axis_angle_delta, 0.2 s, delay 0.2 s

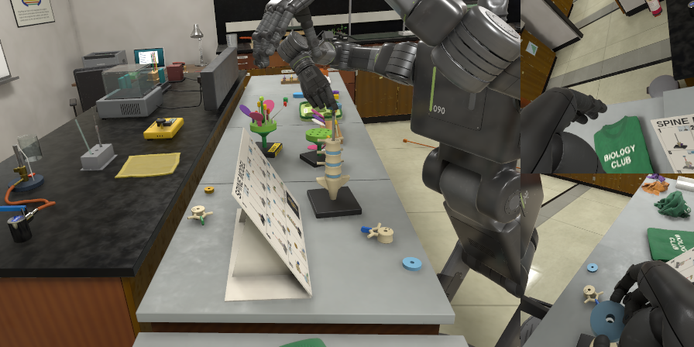R 201 -293 309, -45 21 -87, 42 91 0, 23, tips 17 21 106, 17 73 108, 6 45 63, -10 43 56, -22 42 51. L 499 -4 522, 0 0 -100, -100 0 0, 96, tips 15 12 123, 21 -106 124, 4 -106 125, -13 -107 122, -28 -104 102. Base. Camera 868 685 638, -36 -84 -40, -90 42 -7

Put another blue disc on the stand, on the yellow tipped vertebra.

right position: 0.0 -0.1 -1.8; rotation: -0.50 0.84 -0.23 0.1; gripper: 0.8; thumb: -0.1 0.7 -0.2; index: 0.1 -0.8 -0.2; middle: 0.0 0.0 0.0; ring: 0.0 0.0 0.0; little: 0.0 0.0 0.0
left position: 0.0 0.0 0.0; rotation: 0.91 0.41 0.11 0.1
base: 0.0 0.0 0.0
